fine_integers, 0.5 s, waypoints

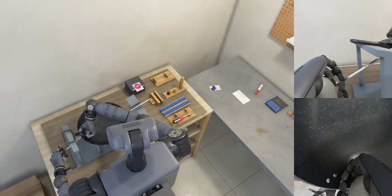R 515 123 180, -8 87 -49, -43 -47 -77, 0, tips 17 35 106, 19 54 107, 6 45 63, -10 43 56, -22 42 51. L 514 244 108, 58 -47 -66, -81 -27 -52, 0, tips 16 -42 105, 19 -56 107, 7 -45 63, -10 -43 56, -22 -41 51. Base. Camera -297 180 1478, 52 -33 -78, -51 -86 2
51506,12350,17961,-20556,4190,3571,0,1657,3537,10626,1883,5448,10733,639,4529,6257,-994,4298,5558,-2179,4157,5076,51422,24386,10777,-21255,18713,-12808,0,1608,-4171,10495,1880,-5605,10729,688,-4488,6288,-1036,-4299,5624,-2191,-4142,5131,0,0,0

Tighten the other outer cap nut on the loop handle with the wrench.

51455,12503,17921,-20557,4185,3577,8,1675,3954,10444,1978,4962,10455,639,4452,6315,-1005,4322,5523,-2105,4073,5155,51661,24521,10793,-19391,16143,-14119,51,1984,-6286,8897,2677,-2559,7611,689,-4491,6282,-1069,-4240,5570,-2117,-4051,5208,-5,3,2
